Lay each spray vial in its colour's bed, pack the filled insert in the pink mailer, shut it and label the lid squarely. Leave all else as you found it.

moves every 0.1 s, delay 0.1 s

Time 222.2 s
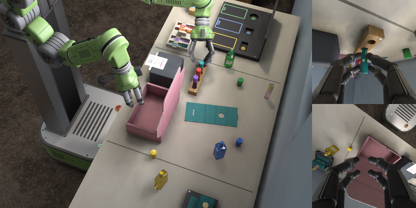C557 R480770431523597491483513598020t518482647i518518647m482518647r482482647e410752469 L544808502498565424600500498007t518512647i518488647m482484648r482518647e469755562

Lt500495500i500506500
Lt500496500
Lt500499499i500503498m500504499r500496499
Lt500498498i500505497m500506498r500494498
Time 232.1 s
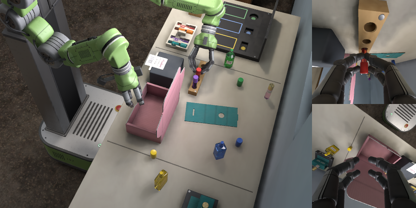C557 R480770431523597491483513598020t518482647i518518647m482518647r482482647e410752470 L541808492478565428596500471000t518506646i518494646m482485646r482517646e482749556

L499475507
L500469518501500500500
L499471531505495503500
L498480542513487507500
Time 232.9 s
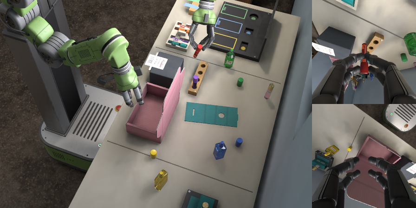C557 R479769431523597491483513598020t518482647i518518647m482518647r482482647e410751470 L541795515485582444598518501000t518507646i518494645m482485646r482518646e474748562

L498504539525477513500
L498503538525477513500
L498503538525478512500
L498503539525478512500
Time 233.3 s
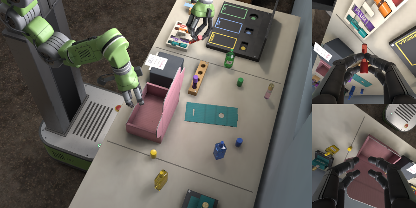C557 R480770431523597491483513598020t518482647i518518647m482518647r482482647e410751470 L540797532483594470587528540000t518507646i518494645m482485646r482518646e474744562

L498503539525478513500
L498503538525477513500
L498503538525477512500
L499503538525478512500
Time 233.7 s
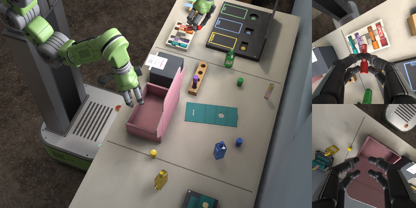C557 R480770431523597491483513598020t518482647i518518647m482518647r482482647e410751470 L539798548471596496564522574000t518507646i518494645m482485646r482518646e480738561

L498507537523479511500e527481500
L495515535521481510500
L493520526516486508500
L493521514
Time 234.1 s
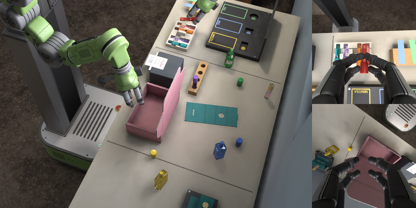C557 R480770431523597491483513598020t518482647i518518647m482518647r482482647e410751470 L538803564455588515537503593000t518507646i518494645m482485646r482518646e490731562

L494516505
hold
L498501499500500499500
L499499499
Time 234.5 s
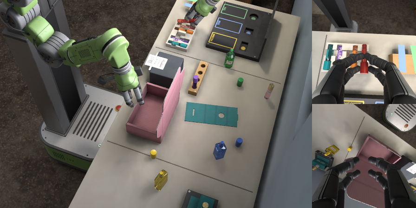C557 R480769431523597491483513598020t518482647i518518647m482518647r482482647e410751470 L536808566453587517534500594000t518507646i518494645m482485646r482518646e492733562

hold
hold
hold
hold
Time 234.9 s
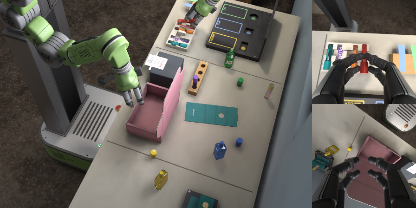C557 R480770431523597491483513598020t518482647i518518647m482518647r482482647e410751470 L536808566453587517534500594000t518507646i518494645m482485646r482518646e491733562

hold
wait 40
L499504499500502500500
L499509499500503500500
L499511499
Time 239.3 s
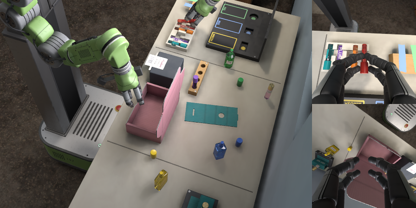C557 R480769431523597491483513598020t518482647i518518647m482518647r482482647e410751470 L536809566453587517535500594000t518507646i518494645m482485646r482518646e492734562

L498509500
L497507501
L496504502
L496502501
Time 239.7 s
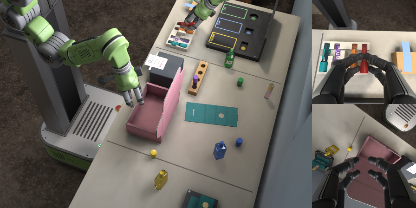C557 R480770431523597491483513598020t518482647i518518647m482518647r482482647e410751470 L536813566453586518537500593000t518507646i518494645m482485646r482518646e492736562

hold
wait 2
L499499500
hold
hold
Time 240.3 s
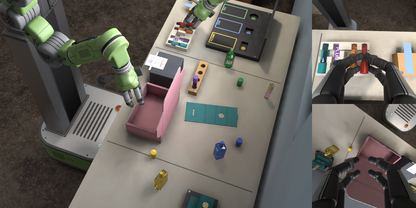C557 R480770431523597491483513598020t518482647i518518647m482518647r482482647e410751470 L535814566453587518537500593000t518507646i518494645m482485646r482518646e491737562

hold
L499499500
hold
Lt500502500i500498500m500502499r500497499
Lt500509501i500491501m500498500r500501500
Lt500514501i500486501m500495500r500504500
Li500487501m500494500
hold
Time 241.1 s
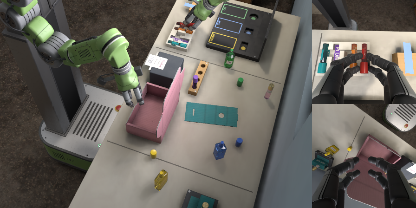C557 R480770431523597491483513598020t518482647i518518647m482518647r482482647e410751470 L535814566453587518537500593012t518515647i518487646m482482647r482519646e491737562

Lm500498500
Lm500498500
L499498500
L499490500m500498501
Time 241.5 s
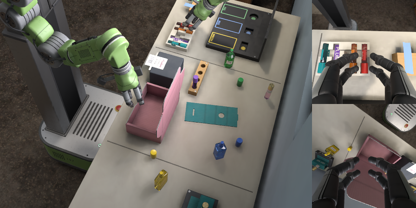C557 R480770431523597491483513598020t518482647i518518647m482518647r482482647e410751470 L535814566453587518537500593026t518521647i518479647m482479646r482521646e491737562

L499481499500501500500
L499474492496504498500m500500501
L499473483491509495500m500501500
L500479471483515492500
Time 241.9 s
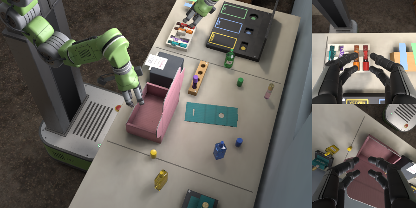C557 R480770431523597491483513598020t518482647i518518647m482518647r482482647e410751470 L536806564456588516540503591027t518521647i518479647m482478647r482522646e489734562

L501488461477520490500
L502493456475523488500
L503495455474524487500
L503495456474524488500
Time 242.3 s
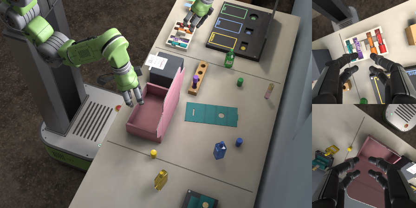C557 R479769431523597491483513598020t518482647i518518647m482518647r482482647e410751470 L537801547473596498567521571027t518521647i518479647m482478647r482522646e479737561

L503495456473524488500e489516501
Re501500499 L504495456473524488500e492517501
L503496456473523488500
L504495456473523487500
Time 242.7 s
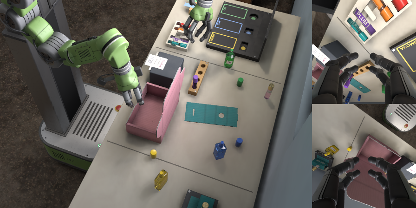C557 R480770431523597491483513598020t518482647i518518647m482518647r482482647e410751470 L539799528483594469590527534027t518521647i518479647m482478647r482522646e473743561

L504496456473523487500
L504496456474523487500
L505497456474523488500
L503501456476521489500
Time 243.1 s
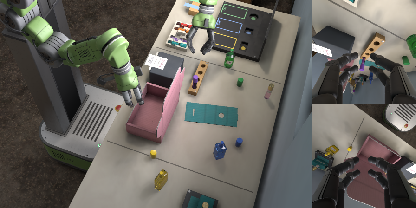C557 R480770431523597491483513598020t518482647i518518647m482518647r482482647e410751470 L541797508484579442599515493027t518521647i518479647m482478647r482522646e474747560

L501505459480517490500
L498509468488510494500
L496511480495504498500
L496508491
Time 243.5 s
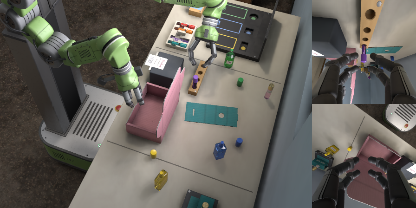C557 R480770431523597491483513598020t518482647i518518647m482518647r482482647e410751470 L541799492477566429595500470027t518521647i518479647m482478647r482522646e480748557

hold
hold
hold
L498504496
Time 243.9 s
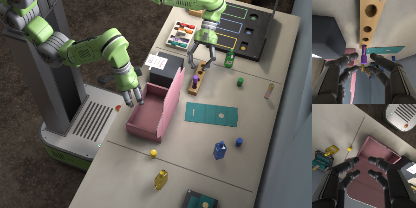C557 R479769431523597491483513598020t518482647i518518647m482518647r482482647e410751470 L540801491478566428595500470027t518521647i518479647m482478647r482522646e480749556

L497509491
L495512487
L494513486499499499500
L494512487
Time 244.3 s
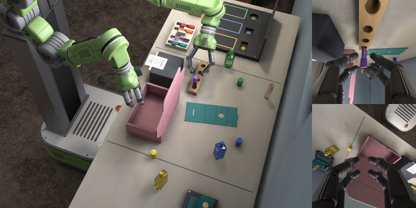C557 R480770431523597491483513598020t518482647i518518647m482518647r482482647e410751470 L539805487477566428596500470027t518521647i518479647m482478647r482522646e480749554

L495510490
L497504495500500500500
hold
L499499500
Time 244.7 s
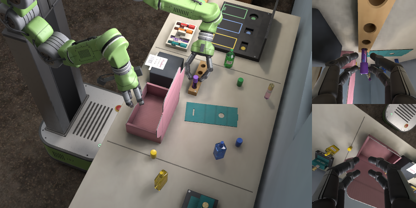C557 R480770431523597491483513598020t518482647i518518647m482518647r482482647e410751470 L538808483478565428596500471027t518521647i518479647m482478647r482522646e480750553

hold
Lt500497500i500503500m500504500r500498500
Lt500494500i500505500m500506500r500496500
Li500505500r500496500
Lt500495500i500505500m500506500r500496500
Lt500495500i500505500m500506500r500495500
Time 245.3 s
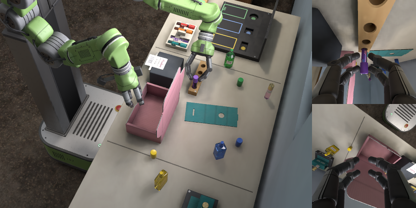C557 R480770431523597491483513598020t518482647i518518647m482518647r482482647e410751470 L538808483478565428596500471017t518516647i518483647m482483647r482519646e480750553

Lt500495500i500505500m500501499r500501500
Lt500495500i500505500r500501500
Lt500495500i500505500m500500499
Lt500495500i500505500r500499500
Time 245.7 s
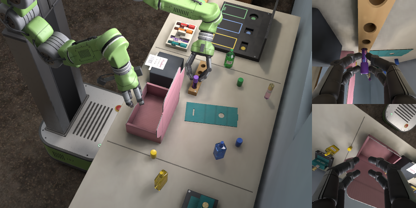C557 R480770431523597491483513598020t518482647i518518647m482518647r482482647e410751470 L538808483478565428596500471005t518510647i518488647m482484647r482520647e480750553

Lt500495500i500505500
Li500505500
Lt500497498i500505497m500506498r500493498
L499498501t500492496i500512494m500514495r500486495
L499490501t500498498i500504497m500506498r500494498
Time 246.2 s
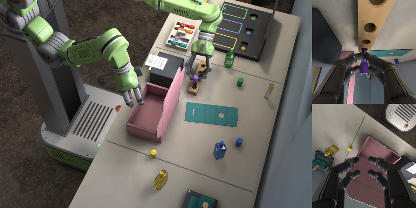C557 R480770431523597491483513598020t518482647i518518647m482518647r482482647e410751470 L538808483478565428596500471000t518506647i518493647m482484647r482519647e480750553

L500480502
L500472511
L499469523502498501500
L497475535509491505500
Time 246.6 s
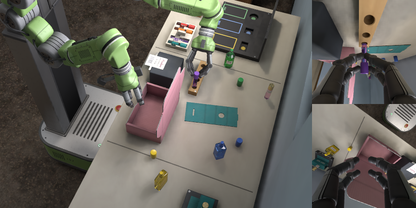C557 R480770431523597491483513598020t518482647i518518647m482518647r482482647e410751470 L538802485478566428596500471000t518506646i518493646m482485646r482518647e478750554

L495484540517484509500
L494494539522480511500
L495499534524479512500
L495502532525478513500
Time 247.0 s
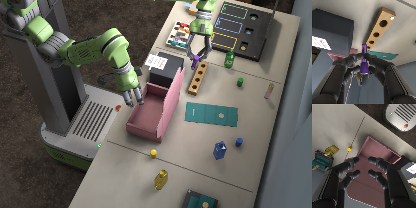C557 R479769431523597491483513598020t518482647i518518647m482518647r482482647e410751470 L537795500485577439599513492000t518506646i518493646m482485646r482518647e471749558

L495503531525478513500
L495503531524478513500
L495503531524478512500i500503499
L495503531525478512500
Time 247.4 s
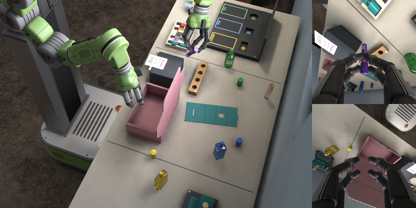C557 R480770431523597491483513598020t518482647i518518647m482518647r482482647e410751470 L535796514485592463592527530000t518506646i518493646m482485646r482518647e470745558

L495503531525478513500
L496503531525478513500
L496503531525478512500
L496503531524479512500
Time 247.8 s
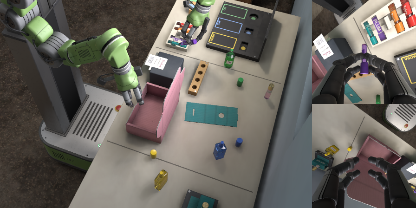C557 R479769431523597491483513598020t518482647i518518647m482518647r482482647e410751470 L533798527475596490571525566000t518506646i518493646m482485646r482518647e475738556

L495505531524479512500
L493511530523480511500
L492517526519483509500
L492520517512490505500
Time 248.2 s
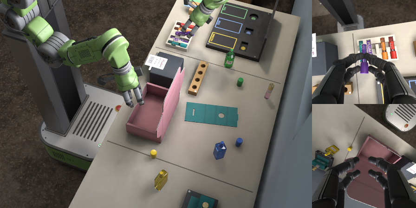C557 R480770431523597491483513598020t518482647i518518647m482518647r482482647e410751470 L531801541459590513545508589000t518506646i518493646m482485646r482518647e483731554

L493519508
L495512502
hold
L499500500
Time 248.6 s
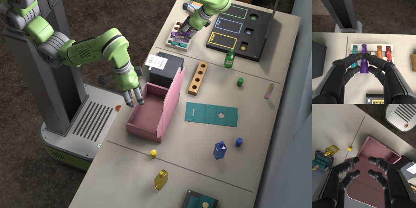C557 R480770431523597491483513598020t518482647i518518647m482518647r482482647e410751470 L528808545453586518536500593000t518506646i518493646m482485646r482518647e486733554

hold
hold
L499504500
L499509499
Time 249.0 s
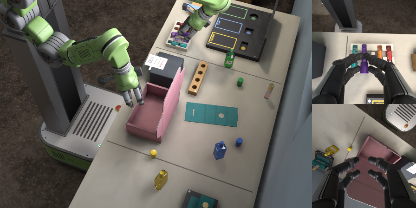C557 R480770431523597491483513598020t518482647i518518647m482518647r482482647e410751470 L528808545454587518536500593000t518506646i518493646m482485646r482518647e485734554

L498512499500501500500
L498511500
L497508501
L496504501
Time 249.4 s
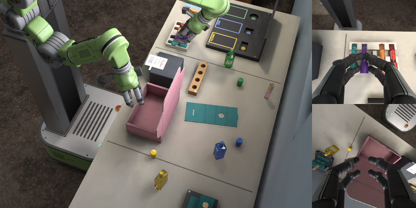C557 R480770431523597491483513598020t518482647i518518647m482518647r482482647e410751470 L528813545453587519537500593000t518506646i518493646m482485646r482518647e486736554

L497502502
hold
hold
L499499500
Lr500495498
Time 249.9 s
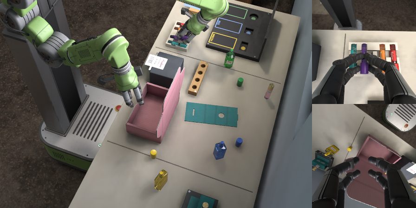C557 R480770431523597491483513598020t518482647i518518647m482518647r482482647e410751470 L527814546454587519537500593000t518506646i518493646m482485646r482518647e485737554

Lt500502500i500499499m500502499r500497499
Lt500510500i500491500m500497499r500501499
Lt500514501i500486501m500494500r500503500
Lt500513500i500487501m500494500r500503500
hold
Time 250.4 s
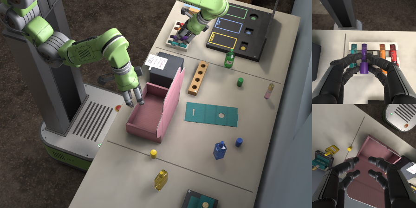C557 R480770431523597491483513598020t518482647i518518647m482518647r482482647e410751470 L527814545454587519537500593012t518514646i518487646m482482646r482519646e485737554

Lt500503500
Lm500497501
L499498500
L499490500m500497501
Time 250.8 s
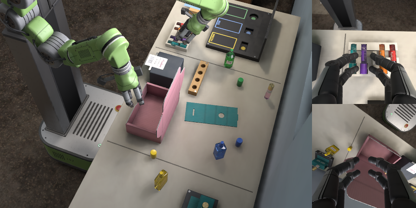C557 R480770431523597491483513598020t518482647i518518647m482518647r482482647e410751470 L527814546454587519537500593027t518522647i518479647m482480646r482521646e485737554

L499483501499500498500
L497480506496499490500m500499500
L495482513493499481500m500501500
L493487518490499474500
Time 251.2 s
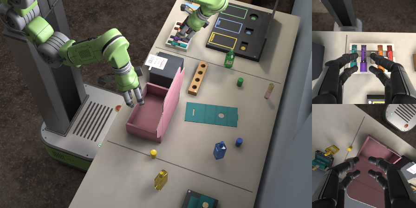C557 R480770431522597491483513598020t518482647i518518647m482518647r482482647e410751470 L528809546459590516537500593027t518522647i518478647m482477647r482521646e480736556

L493493519489498472500
L494497515491498477500
L497498510494499484500
hold
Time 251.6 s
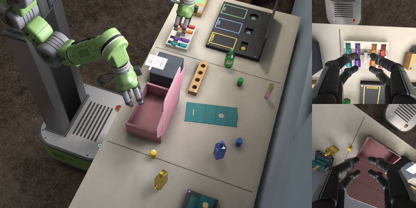C557 R479769431523597491483513598020t518482647i518518647m482518647r482482647e410751470 L526805553493600502535500594027t518522647i518478647m482478647r482521646e455745564

Le495508501
hold
L499499500500500500500
L498499501
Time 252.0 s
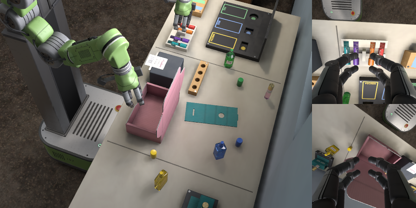C557 R480770431522597491483513598020t518482647i518518647m482518647r482482647e410751469 L527806553500600500534500594027t518522647i518478647m482478647r482521646e450747565

L498500501
L499505501
L500511500500501499500
L500517500
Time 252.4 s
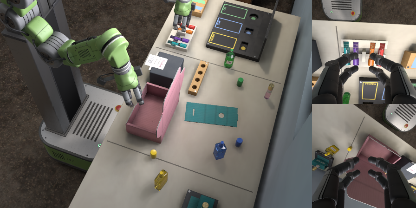C557 R479769431523597491483513598020t518482647i518518647m482518647r482482647e410751470 L526806554500600500534500594027t518522647i518478647m482478647r482521646e450747565

L499519500
L499517500
L499513500
L499507500
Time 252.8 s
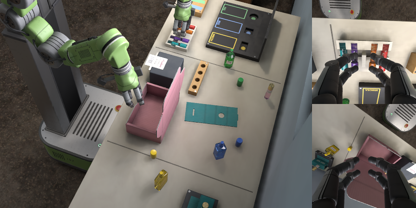C557 R480770431523597491483513598020t518482647i518518647m482518647r482482647e410751470 L527814553500600500535500594027t518522647i518478647m482478647r482521646e450750565

hold
hold
Lt500497500i500503500m500503500r500498500
L499499500500501500500t500495500i500505500m500505500r500496500
Lt500495500m500506500r500495500
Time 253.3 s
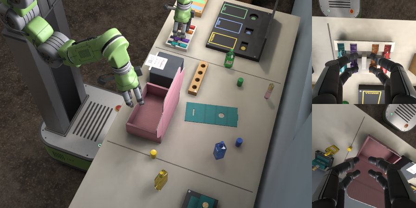C557 R480770431523597491483513598020t518482647i518518647m482518647r482482647e410751470 L526815553500600500535500594025t518520647i518479647m482479647r482520646e450750565

Lt500495500i500505500m500506500r500495500
Lt500495500i500505500m500506500r500495500
Lt500495500i500505500m500506500r500495500
Lt500495500i500505500m500506500r500495500
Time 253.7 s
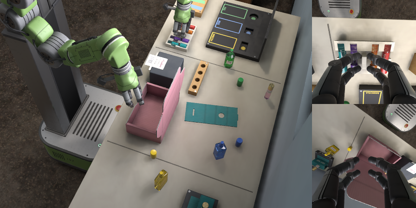C557 R480770431523597491483513598020t518482647i518518647m482518647r482482647e410751470 L526815553500600500536500593012t518514647i518485647m482486647r482515646e450750565

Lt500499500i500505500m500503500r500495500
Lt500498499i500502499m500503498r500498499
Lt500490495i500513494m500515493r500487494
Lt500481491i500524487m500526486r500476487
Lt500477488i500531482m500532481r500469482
